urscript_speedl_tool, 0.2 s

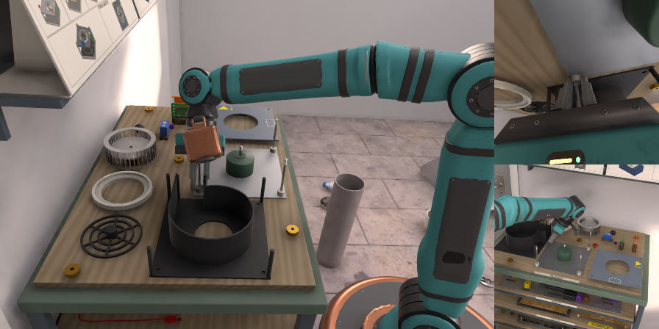R -76 522 671, 2 88 -47, 100 0 3, 17. Camera 560, 4 56 83, 100 -7 0

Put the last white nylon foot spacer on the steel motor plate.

speedl(in_tool([0.001, 0.000, 0.003, 0.00, 0.00, 0.00]), a=5)
rq_move(229)
